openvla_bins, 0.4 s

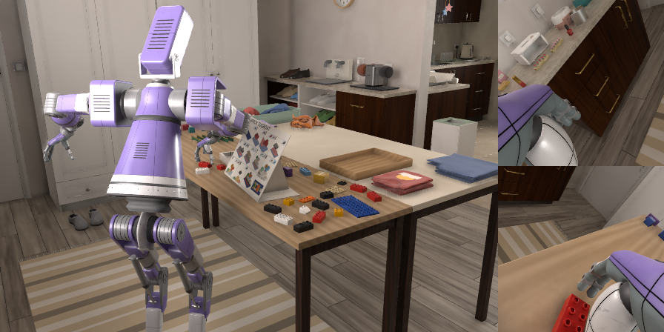R -225 -27 2325, 3 95 30, -80 -15 58, 78, tips 15 0 124, 24 94 125, 6 94 125, -10 40 66. L -929 -38 2245, 3 95 30, 100 -3 -2, 96, tips 15 12 123, 21 -106 124, 4 -106 125, -13 -107 122. Base. Camera 1498, -3 -95 -30

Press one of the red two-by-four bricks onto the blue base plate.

129 135 130 128 128 128 197 128 131 128 128 125 128 128 125 128 128 128 128 128 128 128 128 128 128 255 128 128 128 128 128 128 128 128 128 128 128 128 128 128 128
